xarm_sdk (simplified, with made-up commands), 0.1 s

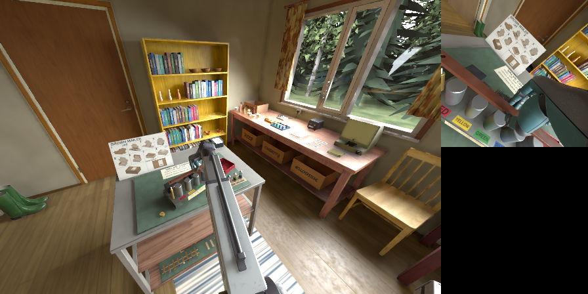R 705 -226 197, 2 1 -100, 100 10 3, 16, tips 15 31 122, 23 61 123, 7 61 123, -8 28 64, -17 31 57. Base. Camera 24 114 797, 67 -54 -51, -63 -78 0
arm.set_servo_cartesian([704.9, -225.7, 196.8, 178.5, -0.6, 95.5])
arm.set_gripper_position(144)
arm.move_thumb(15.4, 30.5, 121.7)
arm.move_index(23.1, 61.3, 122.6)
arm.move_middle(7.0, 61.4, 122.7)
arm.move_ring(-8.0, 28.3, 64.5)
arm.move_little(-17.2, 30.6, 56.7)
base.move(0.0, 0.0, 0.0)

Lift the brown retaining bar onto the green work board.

arm.set_servo_cartesian([710.6, -224.0, 195.4, 178.5, -0.6, 95.5])
arm.set_gripper_position(7)
arm.move_thumb(17.3, 47.8, 115.5)
arm.move_index(22.0, 53.3, 120.6)
arm.move_middle(5.6, 52.9, 119.2)
arm.move_ring(-8.2, 28.4, 62.9)
arm.move_little(-16.5, 30.8, 58.0)
base.move(0.1, 0.0, 0.0)
